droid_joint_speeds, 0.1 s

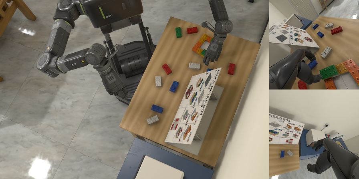R joints 96 28 -62 96 69 -96 46, 509 -81 448, 0 0 -100, 97 26 0, 54, tips 15 12 124, 23 81 125, 6 81 125, -10 40 66, -22 39 59. L joints -18 64 9 100 92 -58 -52, 345 426 76, 0 0 -100, -68 73 0, 54, tips 15 -12 124, 24 -81 125, 7 -81 125, -10 -41 64, -22 -40 58. Torso joints 354. Base. Camera 1061 42 1801, -36 -4 -93, 27 95 -15

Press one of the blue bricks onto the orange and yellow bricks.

[0.00, 0.00, 0.00, 0.01, 0.00, 0.00, 0.00, 0.44, 0.000, 0.000, 0.000, 0.000, 0.000, 0.000, 0.000, 0.000, 0.000, 0.000, 0.000, 0.000, 0.000, 0.000, 0.000, 0.92, -0.25, -0.73, -0.37, -0.56, 0.11, 0.68, 0.44, 0.000, 0.000, 0.000, 0.000, 0.000, 0.000, 0.000, 0.000, 0.000, 0.000, 0.000, 0.000, 0.009, 0.005, 0.015, 0.000, 0.000, 0.000, 0.00]
